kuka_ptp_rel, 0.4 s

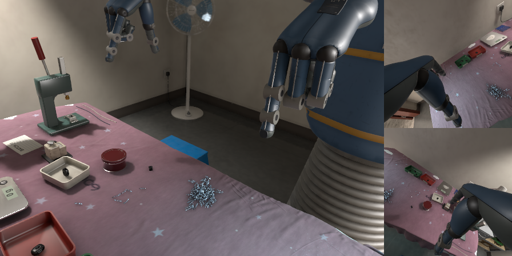R joints 150 14 -50 115 -95 40 61, 513 -654 313, 0 0 -100, 100 0 0, 109, tips 27 -17 196, 27 166 198, 11 70 120, -19 65 107. L joints 136 1 50 112 83 50 -69, 597 -67 313, 0 0 -100, -100 0 0, 109, tips 27 17 196, 27 -166 198, 11 -70 121, -18 -64 107. Torso joints 255. Camera 1108 131 530, -67 -59 -45, -67 74 3

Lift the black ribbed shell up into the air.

R: PTP_REL {A1 -3.37, A2 -2.42, A3 4.97, A4 1.63, A5 15.59, A6 -8.51, A7 0.17}
R: GRIP(84.0)
R: SET_thumb({thumb_x 0.0, thumb_y 11.0, thumb_z 0.4})
R: SET_index({index_x -0.6, index_y -18.2, index_z 0.8})
L: GRIP(84.5)
L: SET_thumb({thumb_x 0.0, thumb_y -9.4, thumb_z 0.7})
L: SET_index({index_x 0.2, index_y 18.3, index_z 1.0})
